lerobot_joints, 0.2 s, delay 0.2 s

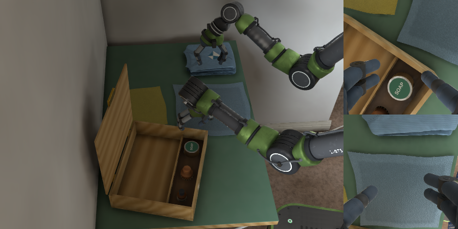R joints 26 21 96 28 -87 140, 592 -414 160, 0 0 -100, -94 -35 0, 64, tips 0 -41 146, 12 40 147, -12 40 147. L joints -27 34 69 30 -107 55, 615 -101 125, 32 -12 -94, -86 -45 -24, 57, tips 0 37 145, 12 -36 147, -12 -37 147. Torso joints 620. Base. Camera 469 928 1349, 14 -65 -75, -98 -19 -1
{"right_j1.pos": 26.1, "right_j2.pos": 21.0, "right_j3.pos": 95.7, "right_j4.pos": 28.0, "right_j5.pos": -86.8, "right_j6.pos": 139.7, "right_grip.pos": 50, "right_thumb_x.pos": 0.0, "right_thumb_y.pos": -41.0, "right_thumb_z.pos": 145.8, "right_index_x.pos": 11.5, "right_index_y.pos": 39.8, "right_index_z.pos": 146.6, "right_middle_x.pos": -11.5, "right_middle_y.pos": 39.8, "right_middle_z.pos": 146.6, "left_j1.pos": -26.8, "left_j2.pos": 34.2, "left_j3.pos": 68.9, "left_j4.pos": 29.8, "left_j5.pos": -107.3, "left_j6.pos": 55.5, "left_grip.pos": 45, "left_thumb_x.pos": 0.0, "left_thumb_y.pos": 37.5, "left_thumb_z.pos": 145.5, "left_index_x.pos": 11.5, "left_index_y.pos": -36.4, "left_index_z.pos": 146.8, "left_middle_x.pos": -11.5, "left_middle_y.pos": -36.9, "left_middle_z.pos": 146.9, "t1.pos": 619.9, "forward.pos": 0.0, "left.pos": 0.0, "turn_left.pos": 0.0}

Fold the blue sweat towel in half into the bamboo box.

{"right_j1.pos": 26.1, "right_j2.pos": 20.3, "right_j3.pos": 95.2, "right_j4.pos": 28.0, "right_j5.pos": -85.6, "right_j6.pos": 139.1, "right_grip.pos": 51, "right_thumb_x.pos": 0.0, "right_thumb_y.pos": -40.7, "right_thumb_z.pos": 145.8, "right_index_x.pos": 11.5, "right_index_y.pos": 39.9, "right_index_z.pos": 146.7, "right_middle_x.pos": -11.5, "right_middle_y.pos": 39.9, "right_middle_z.pos": 146.7, "left_j1.pos": -30.6, "left_j2.pos": 32.8, "left_j3.pos": 71.2, "left_j4.pos": 17.3, "left_j5.pos": -108.5, "left_j6.pos": 23.8, "left_grip.pos": 46, "left_thumb_x.pos": 0.0, "left_thumb_y.pos": 37.3, "left_thumb_z.pos": 145.5, "left_index_x.pos": 11.5, "left_index_y.pos": -36.2, "left_index_z.pos": 146.9, "left_middle_x.pos": -11.5, "left_middle_y.pos": -36.8, "left_middle_z.pos": 147.0, "t1.pos": 619.9, "forward.pos": 0.0, "left.pos": 0.0, "turn_left.pos": 0.0}
